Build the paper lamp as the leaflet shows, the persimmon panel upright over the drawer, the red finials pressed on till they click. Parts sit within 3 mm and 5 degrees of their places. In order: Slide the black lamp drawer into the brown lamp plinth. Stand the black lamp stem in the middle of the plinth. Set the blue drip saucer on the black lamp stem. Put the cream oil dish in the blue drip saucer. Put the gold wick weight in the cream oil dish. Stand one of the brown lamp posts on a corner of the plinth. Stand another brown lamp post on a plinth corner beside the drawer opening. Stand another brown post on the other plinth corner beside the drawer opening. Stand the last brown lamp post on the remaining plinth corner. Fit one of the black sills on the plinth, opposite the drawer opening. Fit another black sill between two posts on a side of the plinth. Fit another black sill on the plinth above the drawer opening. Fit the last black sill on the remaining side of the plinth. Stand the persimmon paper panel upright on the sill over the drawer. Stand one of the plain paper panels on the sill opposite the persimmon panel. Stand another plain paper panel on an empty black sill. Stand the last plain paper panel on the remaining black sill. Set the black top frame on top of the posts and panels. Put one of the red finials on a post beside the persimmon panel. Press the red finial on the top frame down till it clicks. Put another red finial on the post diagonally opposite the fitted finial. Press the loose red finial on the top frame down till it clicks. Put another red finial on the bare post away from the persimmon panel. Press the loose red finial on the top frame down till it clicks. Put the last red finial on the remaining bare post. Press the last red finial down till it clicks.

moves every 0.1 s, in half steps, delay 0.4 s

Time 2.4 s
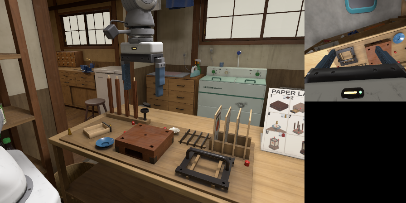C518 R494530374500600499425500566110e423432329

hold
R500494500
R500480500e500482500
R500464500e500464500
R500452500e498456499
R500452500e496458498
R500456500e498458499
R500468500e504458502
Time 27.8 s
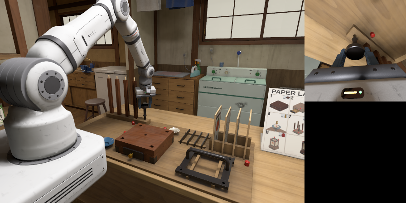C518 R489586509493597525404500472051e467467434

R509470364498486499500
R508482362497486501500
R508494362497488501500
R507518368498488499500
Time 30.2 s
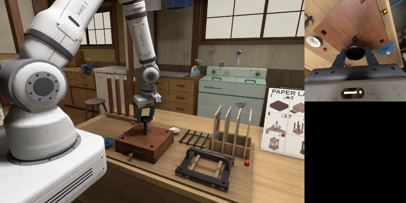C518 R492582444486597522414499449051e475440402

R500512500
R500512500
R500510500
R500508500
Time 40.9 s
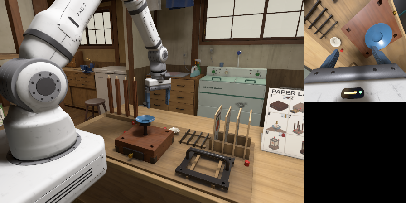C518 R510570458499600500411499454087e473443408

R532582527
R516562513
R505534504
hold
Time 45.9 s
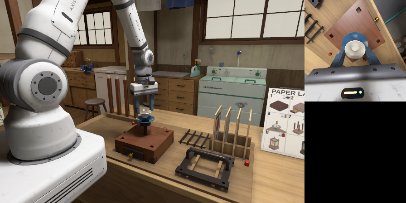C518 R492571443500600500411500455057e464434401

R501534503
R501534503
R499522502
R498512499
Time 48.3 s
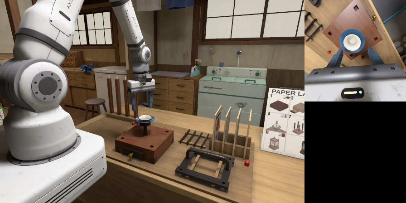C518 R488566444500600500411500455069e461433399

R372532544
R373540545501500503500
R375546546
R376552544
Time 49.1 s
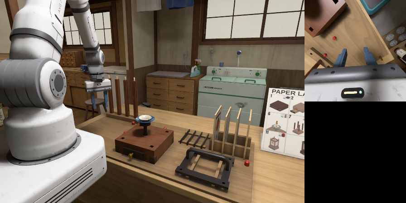C518 R436572462501600500411500455046e436434410

R386570537501500503500
R393568534
R414560528
R439546519
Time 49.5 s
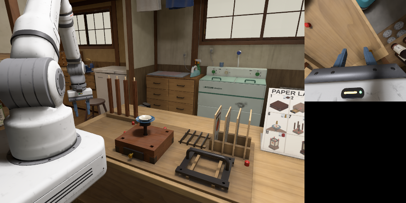C518 R410585470501600500411500455046e421445422

R469526511
R489510504
hold
hold
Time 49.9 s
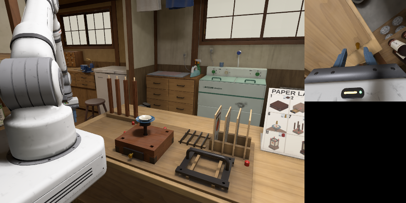C518 R390598477500600500411500454046e407459431

R504518500
R506538501
R504544502
R502536501
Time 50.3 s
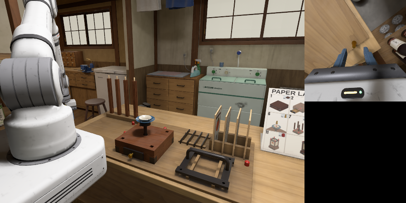C518 R387600477500600500411500455046e404462432

R501522498
hold
hold
hold
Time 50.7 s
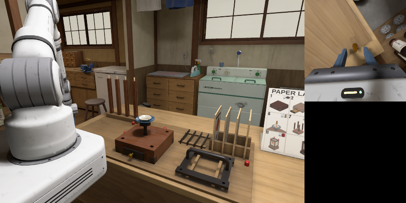C518 R388607478500600500411500455046e404467435

R500500500500500500460
R500500500500500500460
R500500500500500500460
R501498498500500500466
hold
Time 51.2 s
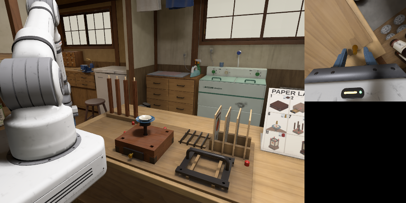C518 R388609478500600500411500455046e403469436

R500500500
hold
hold
hold
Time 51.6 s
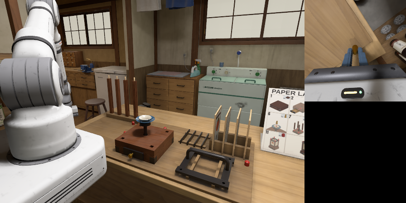C518 R388609477500600500411500455012e403469436

hold
R504468500
R513434495
R539410484
R568406473
R591414466
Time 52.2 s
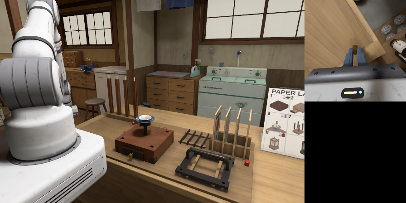C518 R388609477500600500411500455011e403469436

R604424462
R606426461
R606426461
R611430461
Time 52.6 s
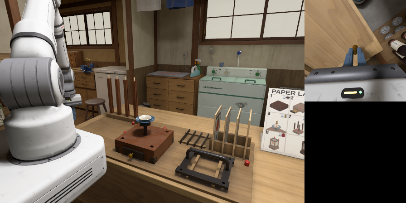C518 R399590474499600501411500455011e411454428

R614440463
R621458463
R627474464
R630488461499500497500
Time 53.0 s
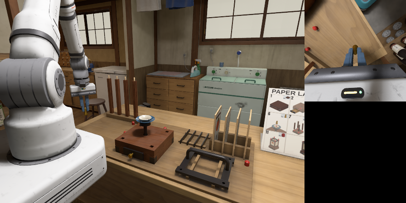C518 R421575465499600501411499455011e425439416

R632496462
R632502462
R632504463
R627506464
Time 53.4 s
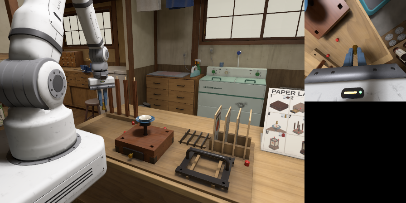C518 R447566457499600501411499455011e439432405

R620508465
R597512472
R567512481
R534508491
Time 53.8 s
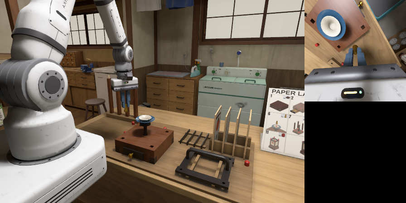C518 R471567449499600500411499454011e452431401

R512502497
hold
hold
hold
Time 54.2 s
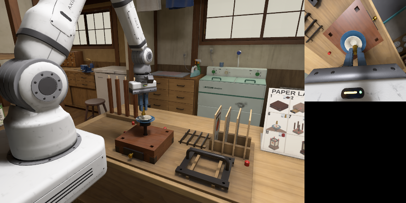C518 R492569443499600500411499455011e463433399

R500520500
R501536503
R501536503
R500524500
R499514497
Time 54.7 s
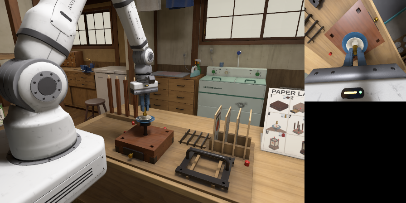C518 R493569443500600500411500454011e463434399

R500508500
R500504500
hold
hold
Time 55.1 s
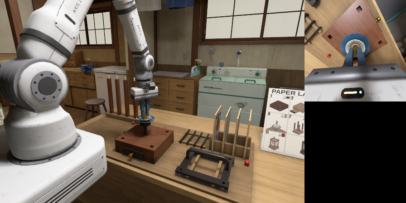C518 R493576443499600500411500454011e466437404

hold
R500502500500500500513
hold
hold
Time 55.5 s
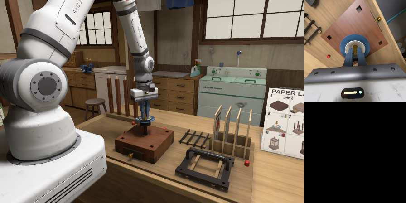C518 R493577443500600500411500454011e467438404

hold
hold
hold
hold
hold
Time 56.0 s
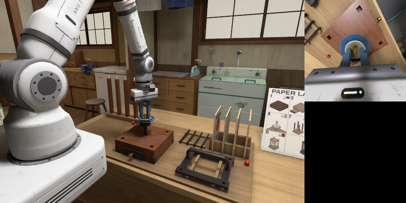C518 R493577443500600500411500454024e467438405

R500466500
R499432506500502500527
R494406530500514500500
R488400558500528500500
R484408587500536500500
R479422602499540502500
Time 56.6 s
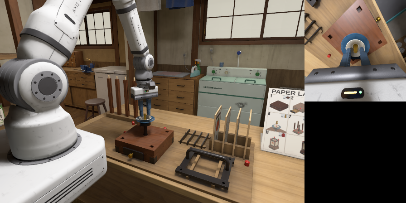C518 R493572444500600500411500455024e466437403

R474430611499542502500
R469436615499542502500
R465440616500542500500
R465446616500542500500
